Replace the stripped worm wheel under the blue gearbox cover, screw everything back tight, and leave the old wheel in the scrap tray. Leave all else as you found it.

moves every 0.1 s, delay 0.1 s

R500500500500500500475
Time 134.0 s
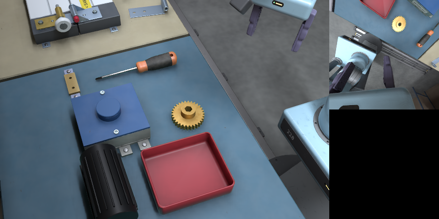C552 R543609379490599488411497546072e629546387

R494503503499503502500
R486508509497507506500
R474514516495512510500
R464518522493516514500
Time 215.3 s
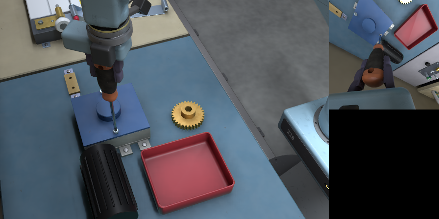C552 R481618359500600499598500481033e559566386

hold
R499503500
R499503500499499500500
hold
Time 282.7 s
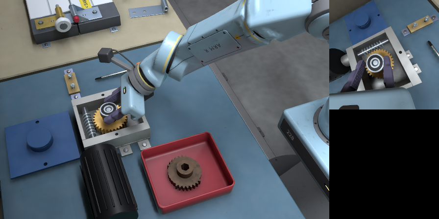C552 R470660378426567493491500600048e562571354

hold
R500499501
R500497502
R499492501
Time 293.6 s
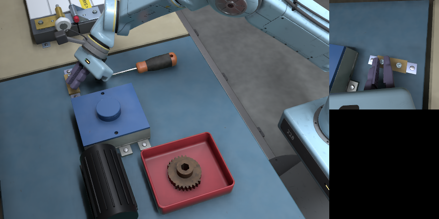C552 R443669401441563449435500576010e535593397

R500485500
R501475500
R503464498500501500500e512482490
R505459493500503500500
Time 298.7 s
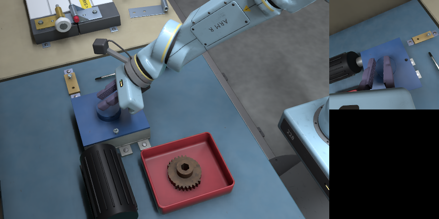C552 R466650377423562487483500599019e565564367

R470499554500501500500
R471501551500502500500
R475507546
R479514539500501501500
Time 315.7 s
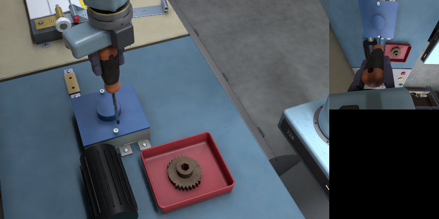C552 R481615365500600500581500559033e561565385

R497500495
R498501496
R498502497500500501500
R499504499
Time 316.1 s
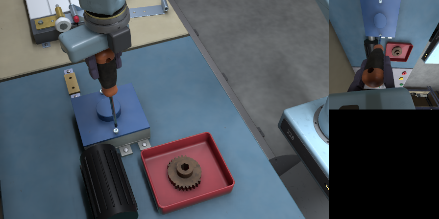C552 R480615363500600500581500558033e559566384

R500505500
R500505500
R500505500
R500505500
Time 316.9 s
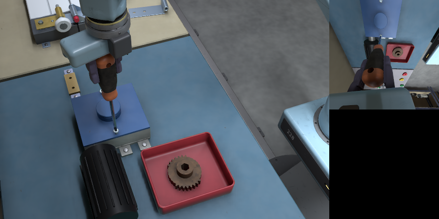C552 R480617362500600500581500559033e560566384

hold
hold
hold
R500502500
R500504500500503500500
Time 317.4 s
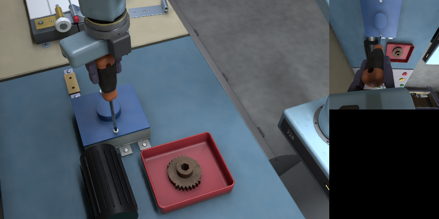C552 R480617362500600500581500559033e559566384

R501505498500521500500
R502505495500539500500
R501505493500548500500
R500505492500552500500
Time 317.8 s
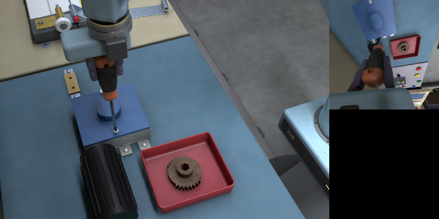C552 R481618361500600499597500523033e560565382

R498504492500552500500
R497504492500552500500
R495504492500553500500
R494504493500554501500
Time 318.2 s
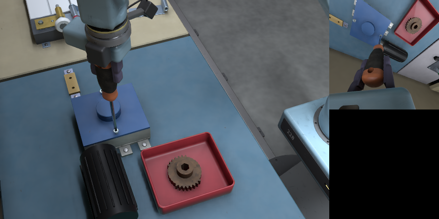C552 R481618358501600500585499448033e560566377

R493504495500555501500
R492504496500555501500
R491504498500554501500
R490504499500555501500
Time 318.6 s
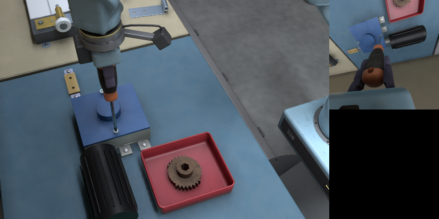C552 R478618356500600500520500402033e559568372

R490504501500557501500
R490504503501557501500
R491504505500558501500
R492504507500558501500
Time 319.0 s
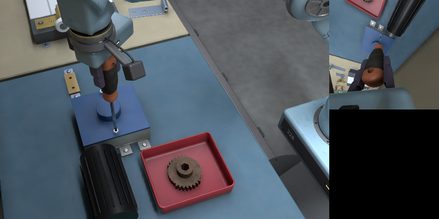C552 R475618356501600499439500421033e556571367

R494504507501557501500
R496504508501557500500
R497504509501557500500
R499504509501557500500
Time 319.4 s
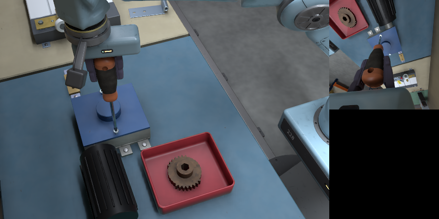C552 R473618359500600499400500495033e554574364

R502504508501557500500
R504504508501558500500
R504503507501552500500
R502499504501530500500
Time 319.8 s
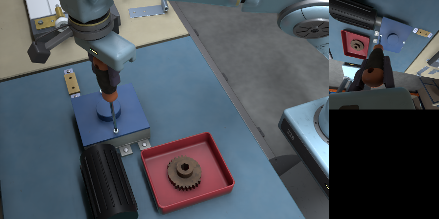C552 R474618362500600499431501572033e555574360

R500495501501505500500
R498495497501476500500
R496497495501453500500
R496499493501444500500
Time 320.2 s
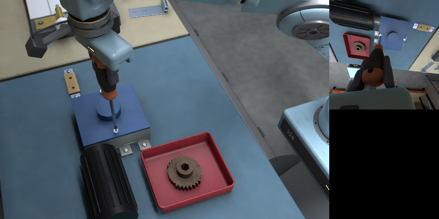C552 R473617362500600500424500565033e555575359

R497500492500444500500
R499499492500444499500
R501499492500443499500
R503500492500444500500
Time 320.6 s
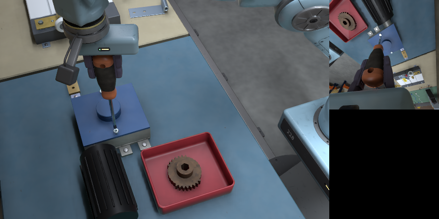C552 R472617359500600500401500485033e554574364

R505500493501444500500
R506500494501443500500
R507499496500443500500
R508500497500443500500
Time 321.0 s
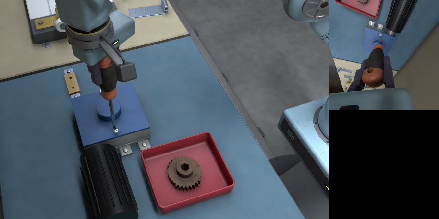C552 R475617356500600500447500415033e555572367

R508500498501444500500
R508500500501445500500
R508499503501446499500
R507499504501445499500
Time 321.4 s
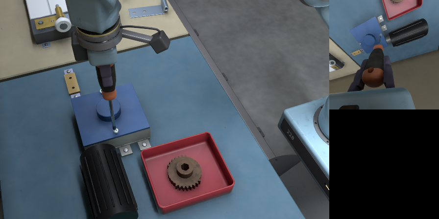C552 R478617356500600500528500404033e558568371

R506500505500446500500
R505500506500447500500
R504499507500448500500
R501500507500448500500
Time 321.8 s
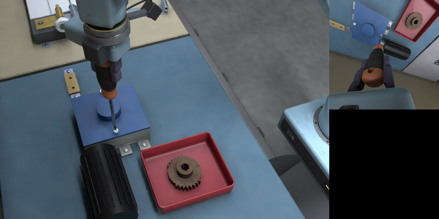C552 R481616358500600500589500454033e560566377

R500500508500448500500
R499500508501449500500
R498500507501450500500
R498500505500457500500
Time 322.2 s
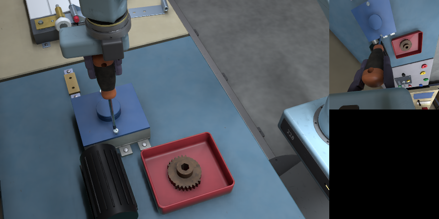C552 R481617361500600500595500531033e560565382

R499500503500475500500
hold
R500500500
hold
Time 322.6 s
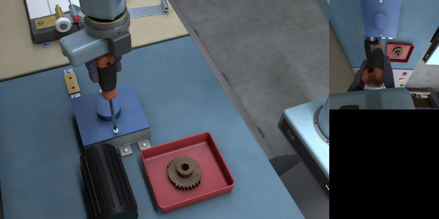C552 R480617362500600500581500558033e559566384

hold
R500499499
R500501499
R500505499
R501508499500506499500
R502505497499524500500
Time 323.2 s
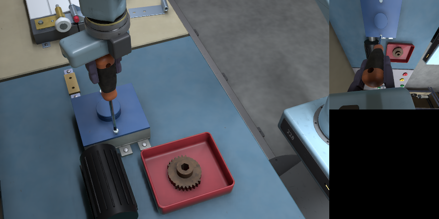C552 R480617362500600500581500558033e559566384

R502504494499541500500
R501504492500550500500
R500504491500552500500
R499504492499552500500
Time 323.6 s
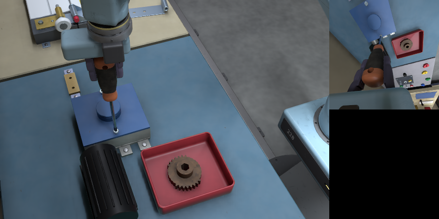C552 R481618360500600500600500509033e560565381

R497504493499552500500
R496504493499553500500
R494504493499554500500
R493504494499555500500
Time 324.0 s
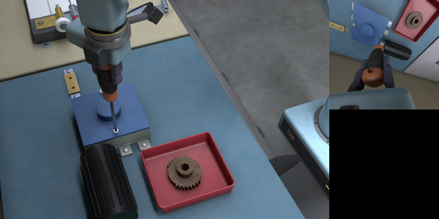C552 R481618357500600500577500436033e560566376

R492504496499555501500
R491504497499555501500
R490504499499556500500
R490504501500557500500
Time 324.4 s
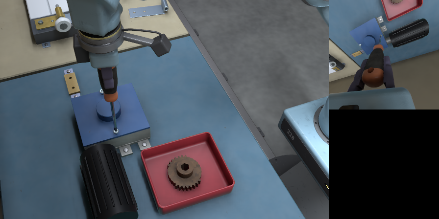C552 R478618355500600500506500400033e558569370

R491504503500557501500
R492504505500558501500
R493504506500558501500
R495504507500557501500
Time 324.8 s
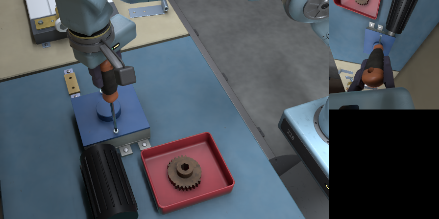C552 R474618356500600500428500431033e555572366

R496504508500557500500
R498504509500558500500
R500504509500558500500e500504487
R502504508500557500500
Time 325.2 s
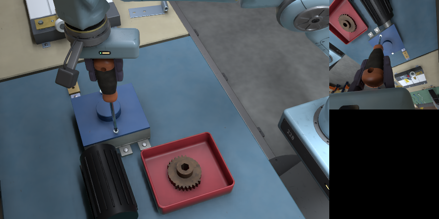C552 R473618359500600500400500510033e554574363

R504504507500558500500
R504502506500549500500
R502498503500527499500
R500495500501499499500
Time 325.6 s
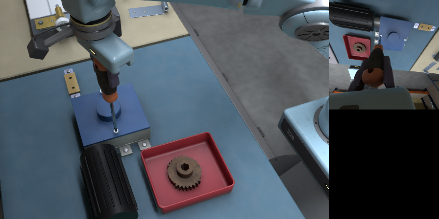C552 R474618363499600499438500579033e555575358

R498495497500471500500
R496497494500451500500
R495500493500444500500
R498500492500444500500
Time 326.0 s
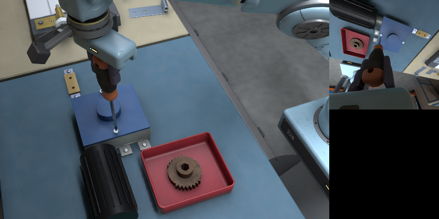C552 R473617361500600500415500553033e554575360

R500499492500444500500
R501499492501443500500
R503500493501443500500
R505500493500443499500
